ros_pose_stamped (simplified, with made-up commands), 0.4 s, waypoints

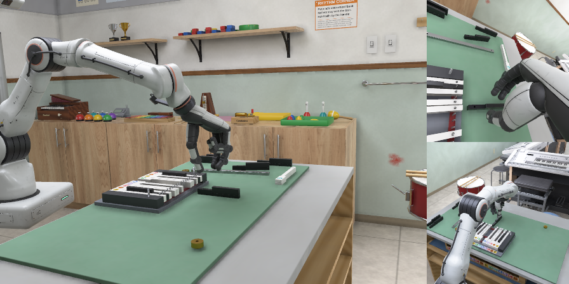R 750 -20 108, 1 0 -100, 72 69 0, 36, tips 21 38 177, 33 95 178, 9 96 178, -14 57 94, -30 55 84. Base. Camera 999 -1211 387, -19 97 -17, 98 18 -4
pose: {position: {x: 0.7499, y: -0.0202, z: 0.1078}, orientation: {x: 0.391, y: 0.921, z: 0.000, w: 0.005}}
gripper: {position: 0.0358}
thumb: {thumb_x: 0.0213, thumb_y: 0.0381, thumb_z: 0.1768}
index: {index_x: 0.0333, index_y: 0.0948, index_z: 0.1784}
middle: {middle_x: 0.0094, middle_y: 0.0956, middle_z: 0.1778}
ring: {ring_x: -0.0142, ring_y: 0.0568, ring_z: 0.0936}
little: {little_x: -0.0304, little_y: 0.0553, little_z: 0.0843}
base: {forward: 0.0000, left: 0.0000, turn_left: 0.000}

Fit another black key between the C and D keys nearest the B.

pose: {position: {x: 0.7847, y: -0.0196, z: 0.1068}, orientation: {x: 0.145, y: 0.989, z: -0.001, w: 0.001}}
gripper: {position: 0.0360}
thumb: {thumb_x: 0.0215, thumb_y: 0.0373, thumb_z: 0.1768}
ring: {ring_x: -0.0143, ring_y: 0.0568, ring_z: 0.0935}
little: {little_x: -0.0300, little_y: 0.0553, little_z: 0.0844}
